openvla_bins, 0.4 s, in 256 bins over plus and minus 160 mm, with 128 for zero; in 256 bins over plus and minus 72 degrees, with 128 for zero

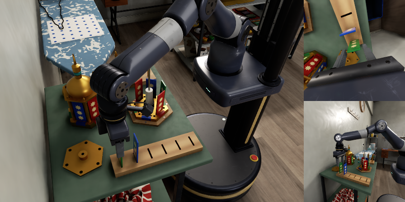R -97 123 709, -2 73 68, 35 65 -68, 52. Base. Camera 683, 0 -73 -68

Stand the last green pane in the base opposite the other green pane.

128 128 128 128 128 128 27 128 128 128
